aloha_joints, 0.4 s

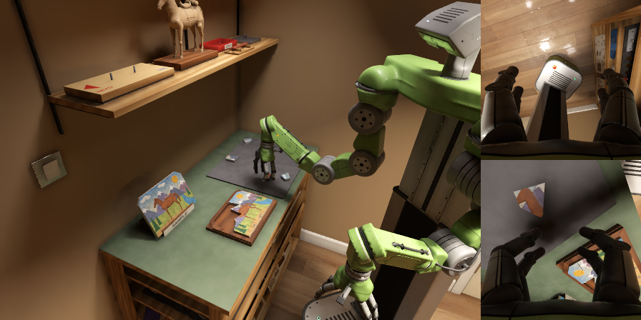R joints 58 -9 50 77 117 156 -39, 308 -531 882, 6 1 -100, -10 99 0, 57, tips 18 -37 146, 18 37 146, -18 36 147, -18 -36 147. L joints -4 -47 75 89 108 161 -129, 356 180 909, 0 0 -100, 49 -87 0, 126, tips 18 74 147, 18 -74 147, -18 -74 147, -18 74 147. Torso joints 711. Base. Camera 791 549 1680, -27 -81 -52, -95 31 1
[-0.061, -0.821, 1.312, 1.559, 1.891, 2.810, -2.244, 1.00, 0.018, 0.074, 0.147, 0.018, -0.074, 0.147, -0.018, -0.074, 0.147, -0.018, 0.074, 0.147, 1.006, -0.165, 0.871, 1.340, 2.039, 2.720, -0.676, 0.46, 0.018, -0.037, 0.146, 0.018, 0.037, 0.146, -0.018, 0.036, 0.147, -0.018, -0.036, 0.147, 0.711, 0.000, 0.000, 0.000]

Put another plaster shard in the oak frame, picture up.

[-0.062, -0.820, 1.312, 1.558, 1.891, 2.810, -2.244, 1.00, 0.018, 0.074, 0.147, 0.018, -0.074, 0.147, -0.018, -0.074, 0.147, -0.018, 0.074, 0.147, 1.264, -0.319, 1.020, 1.311, 2.060, 2.687, -1.072, 0.46, 0.018, -0.037, 0.146, 0.018, 0.037, 0.146, -0.018, 0.036, 0.146, -0.018, -0.036, 0.146, 0.711, 0.000, 0.000, 0.000]
